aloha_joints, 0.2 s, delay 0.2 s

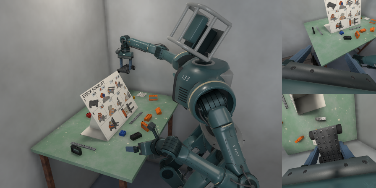R joints 90 74 -73 44 -99 102 -93, 404 -678 229, 3 5 -100, 89 -46 0, 63. L joints -22 34 24 142 -98 71 -48, 336 206 172, 51 -70 -49, -85 -48 -20, 110. Torso joints 317. Base. Camera 355 1020 802, -3 -90 -43, -100 5 -3
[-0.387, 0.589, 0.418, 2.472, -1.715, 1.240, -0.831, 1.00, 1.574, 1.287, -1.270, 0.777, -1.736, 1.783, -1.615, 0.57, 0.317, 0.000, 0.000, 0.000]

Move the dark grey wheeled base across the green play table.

[-0.391, 0.585, 0.415, 2.469, -1.718, 1.237, -0.838, 1.00, 1.729, 1.341, -1.268, 1.061, -1.693, 1.956, -1.283, 0.48, 0.319, 0.000, 0.000, 0.000]
